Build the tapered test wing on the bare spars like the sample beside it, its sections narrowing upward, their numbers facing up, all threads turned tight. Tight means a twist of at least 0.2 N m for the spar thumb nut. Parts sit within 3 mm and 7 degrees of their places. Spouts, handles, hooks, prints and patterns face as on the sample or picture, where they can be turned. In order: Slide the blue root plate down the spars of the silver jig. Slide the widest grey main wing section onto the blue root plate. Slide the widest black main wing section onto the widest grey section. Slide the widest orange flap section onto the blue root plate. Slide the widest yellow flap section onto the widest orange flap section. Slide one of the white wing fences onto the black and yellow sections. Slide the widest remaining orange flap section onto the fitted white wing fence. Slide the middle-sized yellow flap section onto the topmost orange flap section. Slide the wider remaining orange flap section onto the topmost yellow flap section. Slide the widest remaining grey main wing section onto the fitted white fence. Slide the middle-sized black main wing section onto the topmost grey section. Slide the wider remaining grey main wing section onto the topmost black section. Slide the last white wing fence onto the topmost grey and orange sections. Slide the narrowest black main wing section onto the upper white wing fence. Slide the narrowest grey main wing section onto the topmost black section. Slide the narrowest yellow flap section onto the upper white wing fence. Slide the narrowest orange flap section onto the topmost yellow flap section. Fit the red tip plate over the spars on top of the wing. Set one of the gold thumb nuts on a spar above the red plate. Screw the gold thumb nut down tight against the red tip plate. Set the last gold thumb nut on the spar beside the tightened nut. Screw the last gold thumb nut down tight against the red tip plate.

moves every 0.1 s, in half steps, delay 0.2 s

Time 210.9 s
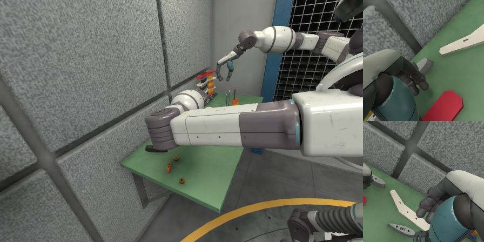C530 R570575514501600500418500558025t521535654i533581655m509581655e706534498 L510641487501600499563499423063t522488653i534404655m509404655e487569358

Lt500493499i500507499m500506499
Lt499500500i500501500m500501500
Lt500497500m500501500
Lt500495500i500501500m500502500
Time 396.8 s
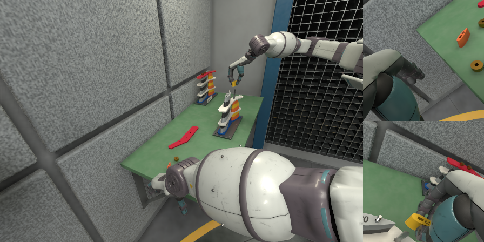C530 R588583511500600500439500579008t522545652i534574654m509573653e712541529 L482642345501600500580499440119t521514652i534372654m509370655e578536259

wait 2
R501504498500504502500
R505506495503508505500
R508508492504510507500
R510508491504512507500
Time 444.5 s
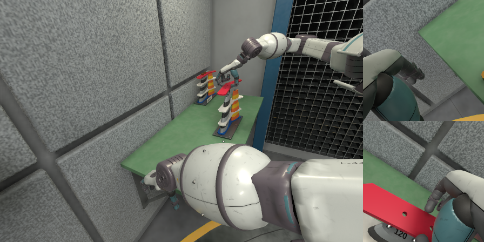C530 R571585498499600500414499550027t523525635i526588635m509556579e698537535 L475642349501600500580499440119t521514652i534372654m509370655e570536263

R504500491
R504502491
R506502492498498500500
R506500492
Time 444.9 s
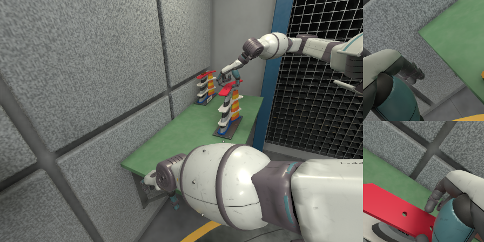C530 R572585496499600500413499549027t523525635i526588635m509556579e699537535 L475642349501600500580499440119t521514652i534372654m509370655e570536263

R506500492
R502504493t503523492
R501508498
R500510500
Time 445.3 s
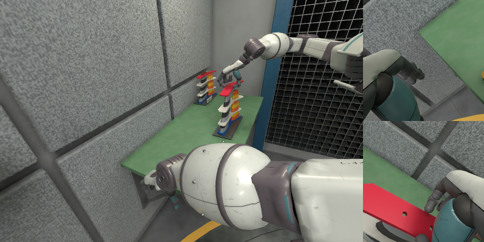C530 R574586494499600499413499549027t523525635i526588635m509556579e700537534 L475642349501600500580499440119t521514652i534372654m509370655e570536263

R500510500
R500510500
R500510500
R500510500
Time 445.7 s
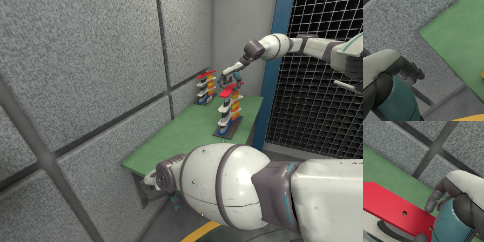C530 R574588494499600499413499549027t524524635i526588635m509556579e700537534 L475642349501600500580499440119t521514652i534372654m509370655e570536263

R500508500
R500508500
R500510500
R500510500
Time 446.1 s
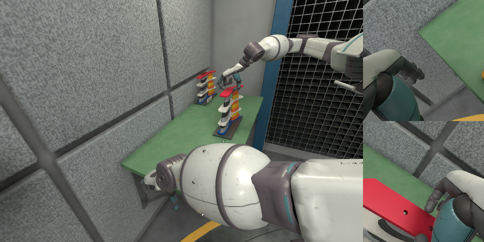C530 R574590494499600499413499549027t524524635i526588635m509556579e700537534 L475642349501600500580499440119t521514652i534372654m509370655e570536263

R500500500
hold
hold
hold
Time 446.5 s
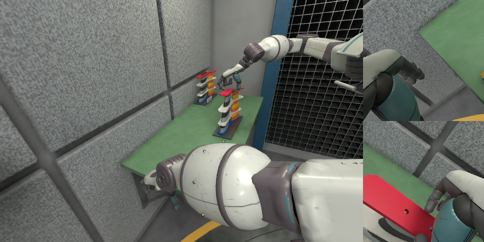C530 R574591494499600499413499549027t524524635i526588635m509556579e700537534 L475642349501600500580499440119t521514652i534372654m509370655e570536263

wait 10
R500500500504500499500
R500498498507500496500
R500498498509502496500
R500500498509502494500
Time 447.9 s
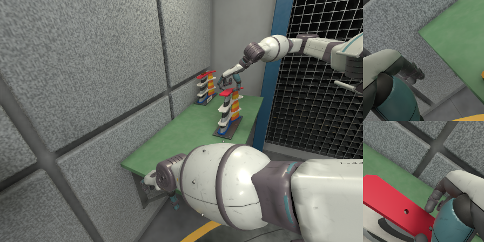C530 R574591494499600500413499549027t525524635i526588635m509556579e700537534 L475642349501600500580499440119t521514652i534372654m509370655e570536263

R500502498509502494500
R500500498509502494500
R500498498507502494500
R500498498507502494500
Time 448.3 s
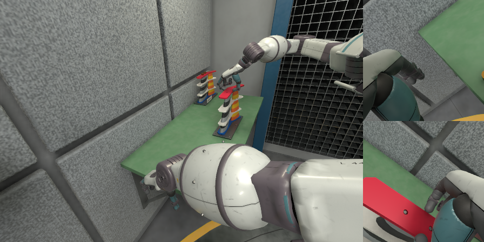C530 R574591494503600506413499550027t525524635i526588635m509556579e695538535 L475642349501600500580499440119t521514652i534372654m509370655e570536263

R500500498505500497500
R500502500
R500504500
R500506500
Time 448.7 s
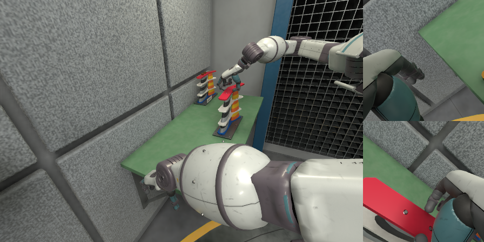C530 R573591494506599511414500551027t524524635i526588635m509556579e691539535 L475642349501600500580499440119t521514652i534372654m509370655e570536263

R500508500
R500508500
R500508500
R500508500
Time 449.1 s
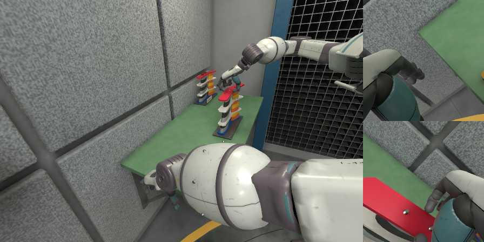C530 R573592494506599511414500551027t524524635i526588635m509556579e691539535 L475642349501600500580499440119t521514652i534372654m509370655e570536263

R500508500
R500508500
R500506500
hold
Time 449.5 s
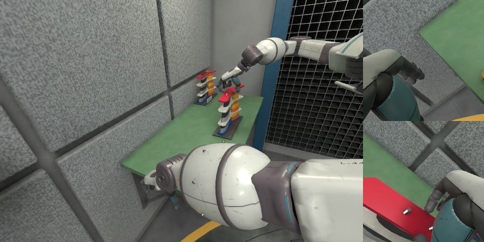C530 R573594494506599511414500551027t524524635i526588635m509556579e691539535 L475642349501600500580499440119t521514652i534372654m509370655e570536263

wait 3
Rt502516495i502484494
Rt500505499i500495499
Rt500500501i500501500
Rt499499502
